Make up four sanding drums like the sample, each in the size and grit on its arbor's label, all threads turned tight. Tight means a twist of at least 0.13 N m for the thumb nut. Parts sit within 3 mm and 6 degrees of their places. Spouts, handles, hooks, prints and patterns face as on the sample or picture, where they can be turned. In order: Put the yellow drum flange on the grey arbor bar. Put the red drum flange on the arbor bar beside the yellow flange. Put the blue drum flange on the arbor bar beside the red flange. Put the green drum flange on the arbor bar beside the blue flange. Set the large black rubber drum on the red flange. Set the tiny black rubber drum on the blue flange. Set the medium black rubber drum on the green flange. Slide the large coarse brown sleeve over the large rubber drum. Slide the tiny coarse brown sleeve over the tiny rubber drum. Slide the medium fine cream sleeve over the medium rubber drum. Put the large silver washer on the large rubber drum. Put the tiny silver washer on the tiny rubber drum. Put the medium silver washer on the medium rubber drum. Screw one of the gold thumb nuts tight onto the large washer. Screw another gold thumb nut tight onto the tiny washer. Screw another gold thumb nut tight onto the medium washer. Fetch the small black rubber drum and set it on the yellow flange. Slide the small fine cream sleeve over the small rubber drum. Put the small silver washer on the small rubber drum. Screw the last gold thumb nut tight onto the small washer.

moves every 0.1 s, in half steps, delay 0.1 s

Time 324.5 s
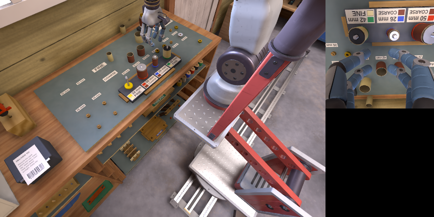C560 R491617416500600499434499425032t519476647i518524646m482524646r482476646e541487371

R517528609
R517534606
R519536605
R519538605
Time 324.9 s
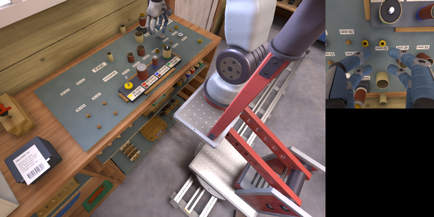C560 R494623439500600498434499425032t519476647i518524646m482524646r482476646e536493385

R516540602
R514538593
R512536579
R510530558
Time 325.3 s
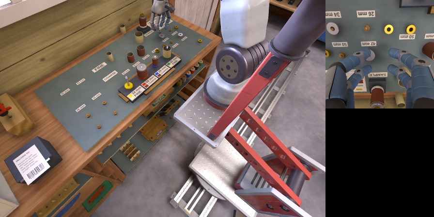C560 R498631459500600498434499425032t519476647i518524646m482524646r482476646e533501401

R507524539
R504516520
R501510510
hold
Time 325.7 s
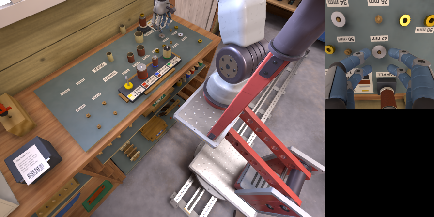C560 R499636467500600499434499425032t519476647i518524646m482524646r482476646e532507408

hold
hold
R502512499
R500526500
R500538500
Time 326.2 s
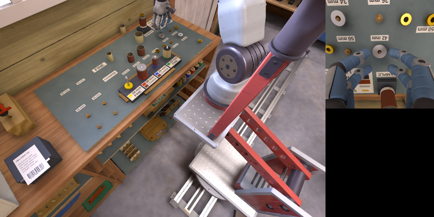C560 R499636467500600499434499425032t519476647i518524646m482524646r482476646e532507409

R500540500
R500536500
R500530500
R500520500
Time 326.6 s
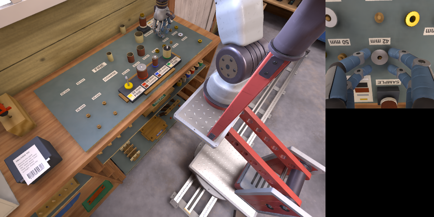C560 R499645467500600499434499425032t519476647i518524646m482524646r482476646e530511413

R500514500
hold
hold
hold
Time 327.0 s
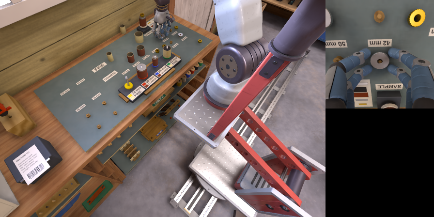C560 R499648467500600499434499425032t519476647i518524646m482524646r482476646e529513414

Rt500504499i500497500m500497500r500503500
Rt500508499i500494500m500494500r500506500
Rt500510500i500490500m500491500r500510500
Rt500501500i500498500m500499500r500502500
Rt500504498i500493497m500493497r500507497
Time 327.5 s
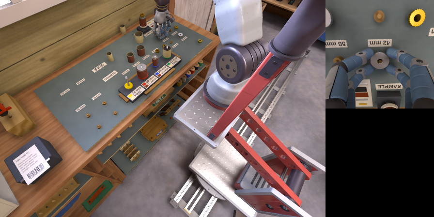C560 R499648467500600499434499425021t519483646i518519646m482519646r482481646e529513414

Rt500508496i500487494m500486494r500513494
Rt500512495i500482493m500482493r500518493
Ri500486494r500514494
R500496500i500487495m500487495r500513495
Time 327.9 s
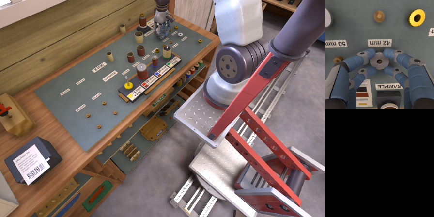C560 R499648467500600499434499425013t519485645i518514644m482514644r482486644e529513414

R500488500
R500478500
R500468500
R502460490
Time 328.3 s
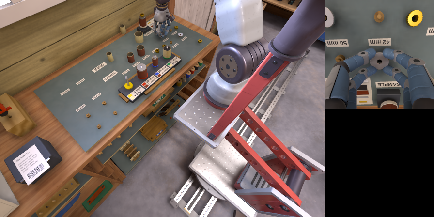C560 R499645467500600499434499425012t520486645i518513644m482513644r482486644e530512413

R503452476
R507448452
R513450426
R516452408
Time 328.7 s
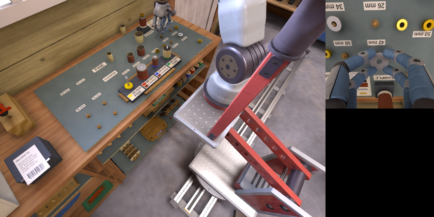C560 R500636462500600499434499425012t520486645i518514644m482513644r482486644e533505406

R517458399
R515462398
R516466395
R515470400
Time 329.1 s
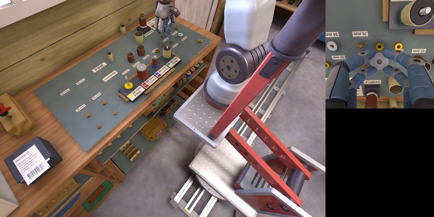C560 R503626441500600500434500425012t520486645i518514644m482513644r482486644e539494389

R515478406
R510490423
R509502443
R506512464
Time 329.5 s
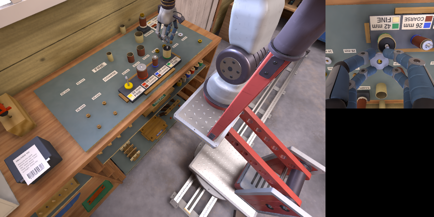C560 R506622422500600500434500425012t520486645i518514644m482513644r482486644e545487375

R503512482
R502508496
R500504500
hold
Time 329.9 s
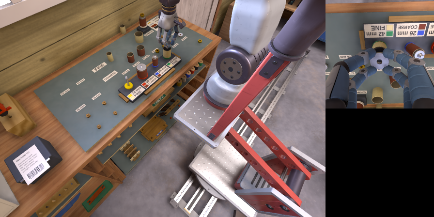C560 R507624417500600499434499425012t520486645i518514644m482513644r482486644e545487373

R500500500
hold
hold
hold
R500504500
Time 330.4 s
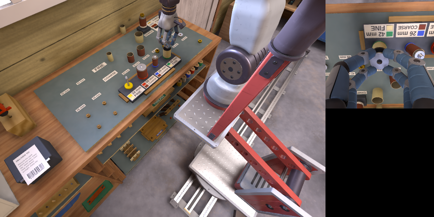C560 R507624417500600499434499425012t520486645i518514644m482513644r482486644e545487373

R498510501
R498512501
R500512500t498509496i501488495m501488495r501513495
R500510500
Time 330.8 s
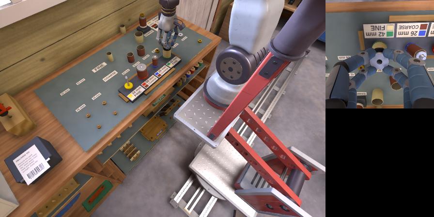C560 R507626417500600499434499425012t520486645i518514644m482513644r482486644e544487374

R500510500i501488495m501488495r501513495
R500510500i501488495m501488495r501513495
R500512500i501488495m501488495r501513495
R500510500i501488495m501488495r501513495
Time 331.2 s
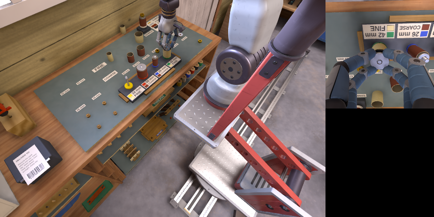C560 R507628417500600499434499425012t519486645i518514644m482514644r482486644e543488376

R500510500i501488495m501488495r501513495
R500508500i501488495m501488495r501513495
R500500500i501488496m501488496r501513495
Ri501488496m501487495r501513495
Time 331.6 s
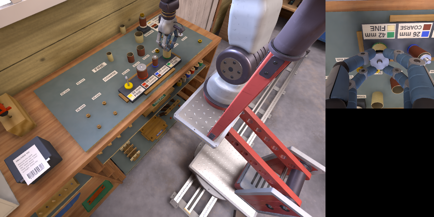C560 R507629417500600499434499425012t519486644i518514644m482514644r482486644e542489377

R500500500i501488495m501487495r501513495
Ri501487495m501487494r501512495
Ri501487495m501487495r501512495
Ri501487495m501487495r501512495
Rt500505499i501493498m501493498r501506498
Rt500501500i500499500m500500501r500501500
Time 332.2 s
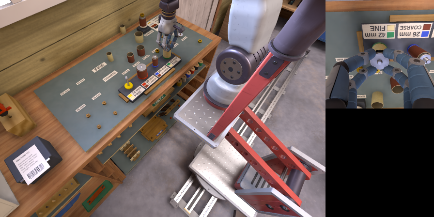C560 R507629417500600499434499425012t519486645i518514645m482514645r482486644e542488377

Rt500499500i500501500m500501500r500499500
hold
Rt500499499i500500499m500501499r500499499
Rt500499500i500501500m500501500r500499500
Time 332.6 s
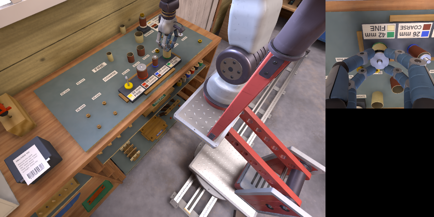C560 R507629417500600499434499425016t519484645i518516645m482516645r482485645e542488377

Rt500497500i500503500m500503500r500497500
Rt499497500i500503500m500504500r500497500
Ri500503500
Rt499500500i500501500m500501500
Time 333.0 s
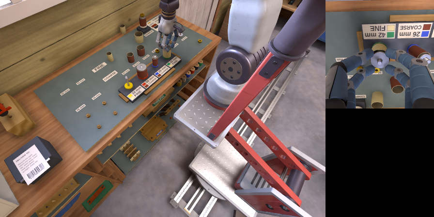C560 R507629417500600499434499425021t519481645i518518645m482519645r482482645e542488377

R500492500t500499501i500502501m500502501r500498501
R498480501500498500500t500497501i500503501m500502501r500497501
R488470510500490500500t500497501i500503501m500503501
R472470526500478500500t500497501r500497501
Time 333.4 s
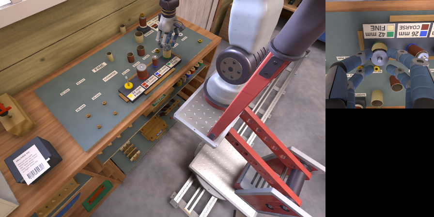C560 R506626417500600499435499424026t518479646i518521646m482521646r482479645e543488376

R457486542500466500500i500502501
R443510554500458500500
R439532555500458500500
R445542549500462500500
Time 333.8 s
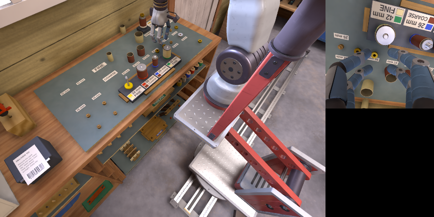C560 R497625426500600499457499410030t518477646i518523647m482522646r482477646e539490379

R460544537500468500500
R475540524501474502500
R488530513501482502500
R495518504
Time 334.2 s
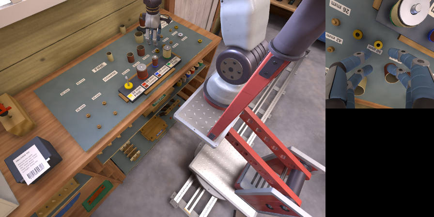C560 R489634433500600499478499403030t518477646i518523647m482522646r482477646e529497390

R498510501500496500500
hold
hold
hold
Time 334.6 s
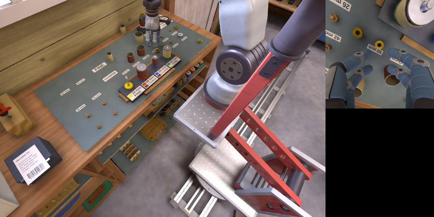C560 R489636434500600499481499402030t518477646i518523647m482522646r482477646e527499391

R500512500
R502526499
R502540499
R500542500
R500540500
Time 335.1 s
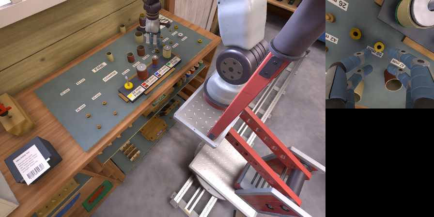C560 R489641434500600499480499402030t518477646i518523647m482522646r482477646e525501394

R500532500
R500522500
R500512500
R500506500
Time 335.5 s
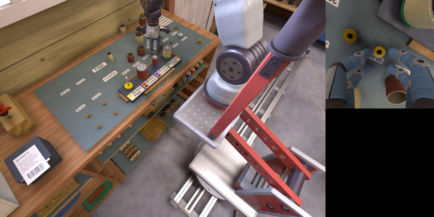C560 R489648434500600499480499402030t518477646i518523647m482522646r482477646e522505397

hold
R500500500
hold
Rt500501500i500498500m500499500r500501500
Rt500505500i500494500m500496500r500504500
Rt500508500i500491499m500492500r500508500
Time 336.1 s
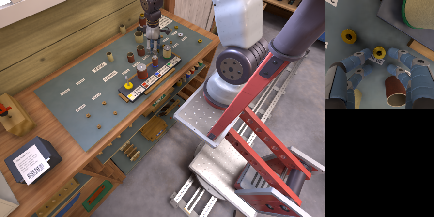C560 R489648434500600499480499402030t518477646i518523647m482522646r482477646e522505398

Rt500510500i500489499m500490500r500511500
Rt500499500i500498500m500496500r500504500
Rt500498499i500500499m500496500r500504500
Rt500505498i500494498m500497499r500503499
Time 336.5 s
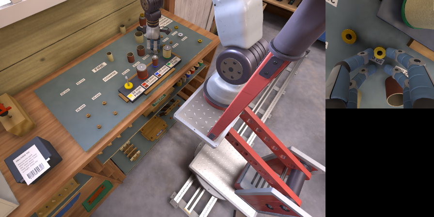C560 R489648434500600499480499402020t518483647i518518647m482514646r482486646e522505398

Rt500513496i500487495m500490496r500511496
Rt500517495i500479492m500484493r500517492
Ri500477491m500485493r500516493
R500498500r500511495
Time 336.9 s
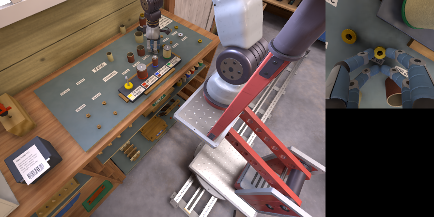C560 R489648434500600499480499402017t518484646i518518647m482507643r482494643e522505398

R500488500t500514494r500510495
R500476497500498500500
R498456491500486500500i500479491
R494440481500472500500
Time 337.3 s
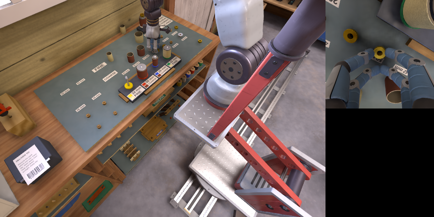C560 R489646433500600499481499402017t518484647i518517647m482506643r482495643e523504396

R489430457500456500500
R484432435500446500500
R478442419500442500500
R476454410500442500500
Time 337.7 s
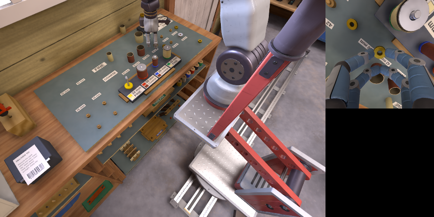C560 R487632425500600499510499401017t518484647i518517647m482506643r482495643e529495385

R475466403500442500500
R475474400500442500500
R474480399499440498500
R474482399497442500500
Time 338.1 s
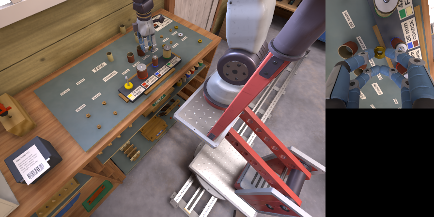C560 R482624405501600500551500414017t518484647i518517647m482506643r482495643e532490371

R473488407498446501500
R478492416498452501500
R484496435499462498500
R488500452499472498500
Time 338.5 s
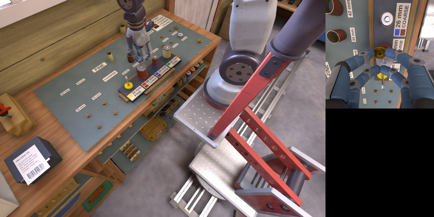C560 R476622385501600500581499441017t518484647i518517647m482506643r482495643e533488362

R492504472498484501500
R495506485498494501500
hold
hold
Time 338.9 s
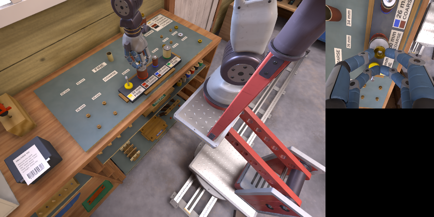C560 R475622378501600500588499453017t518484647i518517647m482506643r482495643e533488359

hold
hold
R500502500
R498506501
R498508501
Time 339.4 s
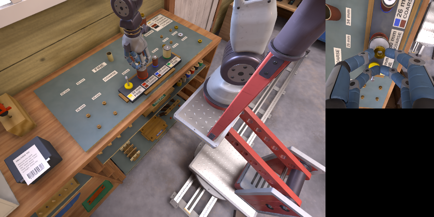C560 R474623378501600499588499452017t518484647i518517647m482506643r482495643e532488360

R498510501
R500510500
R500512500
R502508499
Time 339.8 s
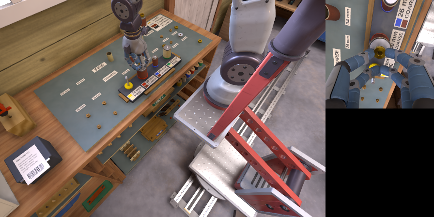C560 R474625378501600499588499452017t518484647i518517647m482506643r482495643e530489360

hold
R500502500
hold
hold
R494502502500546500500t500508498i500489497m500495498r500505498
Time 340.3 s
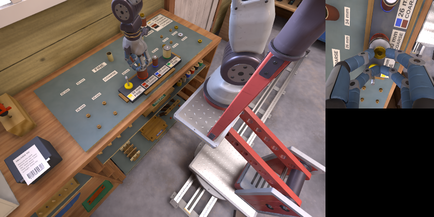C560 R474625378501600500588499452017t518484647i518517647m482506643r482495643e530489360

R489502509500594500500t500499500i500499500m500499500r500501500
R489502515500616500500i500501500m500501500r500499500
R491502518500618500500t500501500i500499500m500500499r500500499
R494502518500616500500m500499499r500501499
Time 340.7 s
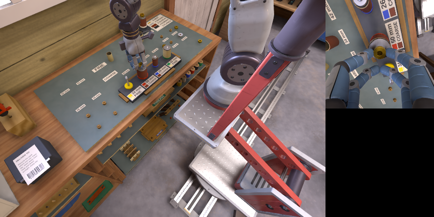C560 R472626380501600500542499409021t518482647i518519647m482508644r482493644e528490361

R500502518500616500500i500498500
R504502517500616500500t500502499i500498499m500499500
R507500518500616500500i500497499
R510500515502616499500
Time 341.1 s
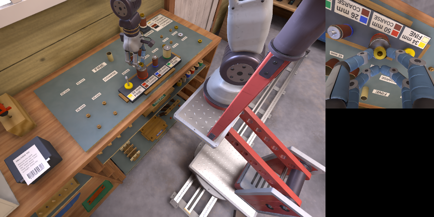C560 R473626384501600499459500409020t518483647i518519647m482508643r482493643e528490363

R513500512502616499500
R515500508500616500500t500502499i500496499
R518500506500616500500t500503499
R518500503500616500500i500495499
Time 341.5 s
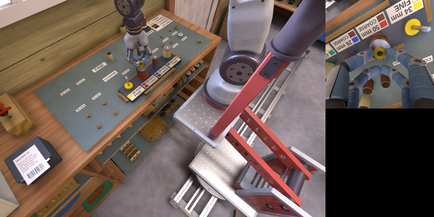C560 R475626386501600499405501470020t518483647i518519647m482508644r482493643e529490364

R517500499502616499500
R516500494502616499500t501503499i500494498
R516500491500616500500
R514500488500616500500
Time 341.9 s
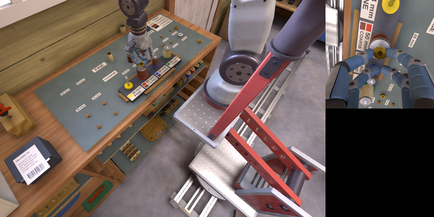C560 R479626386501600500415501552020t518483647i518518647m482508644r482493643e531489364

R511500485500616500500t500504499i500494498
R507500484500616500500t500504498
R503500482500616500500t500505498
R500500482502616499500
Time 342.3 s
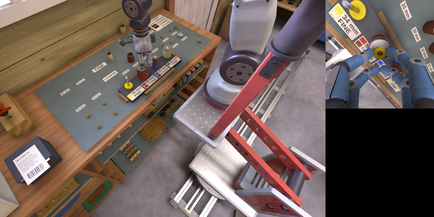C560 R481626383501600499483501598019t519483647i518518647m482508644r482493643e533488362

R496500483502616499500i500493498
R491500484500616500500
R488500486500616500500t499505499
R487500488500616500500
